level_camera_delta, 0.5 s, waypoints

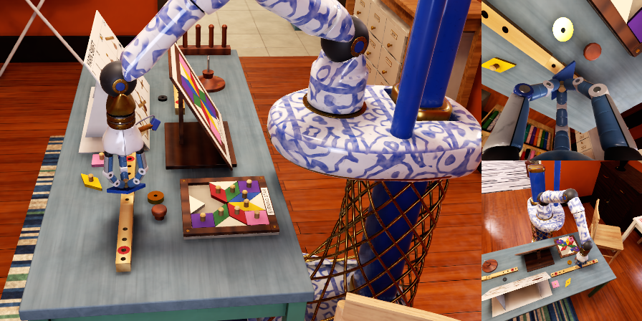R -231 739 1060, -1 100 1, 28 1 -96, 8, tips 0 -12 146, 11 6 145, -9 6 145. Base. Camera 834, 2 54 84, 100 -4 0

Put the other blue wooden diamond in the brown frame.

R673507509500479499492t500506497i491495495m508495495 B500500500
